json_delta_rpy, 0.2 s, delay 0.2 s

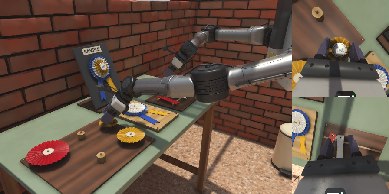R 568 -152 139, 61 -1 -79, -2 -100 0, 43. L 778 249 58, 65 16 -75, 24 -97 0, 57. Base. Camera 447 1011 488, 19 -90 -39, -98 -20 -1

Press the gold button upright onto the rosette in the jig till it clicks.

{"left": {"rotation": {"roll": 0.0, "pitch": 0.0, "yaw": -0.3}}}
